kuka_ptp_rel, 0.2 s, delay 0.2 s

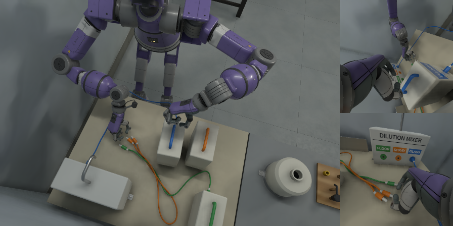R joints 78 37 -78 117 13 -81 115, 509 -48 809, 20 37 -91, 88 -47 0, 7, tips 18 31 106, 18 63 108, 6 43 74, -10 40 66. L joints 111 67 -65 112 108 -62 -65, 509 181 1057, 52 -7 -85, 13 99 0, 12, tips 17 -28 106, 18 -66 107, 6 -44 74, -10 -40 66. Torso joints 393. Base. Camera 814 166 1840, -41 -2 -91, -16 99 5

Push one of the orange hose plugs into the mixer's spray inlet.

R: PTP_REL {A1 0.06, A2 -0.49, A3 -1.28, A4 -1.39, A5 -0.70, A6 1.09, A7 0.98}
R: GRIP(7.7)
L: GRIP(12.5)
